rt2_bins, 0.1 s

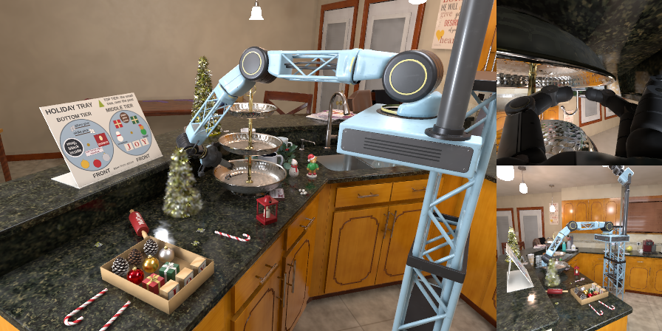R 838 -175 109, -13 -83 -54, 98 -19 6, 20, tips 0 -23 158, 30 122 160, 0 20 160, -30 122 160. Base. Camera -94 1044 681, 52 -78 -35, -83 -56 1

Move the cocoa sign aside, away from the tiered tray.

0 129 137 134 134 130 122 221 128 128 128 128 128 128 128 128 128 128 128 128 128 128 128
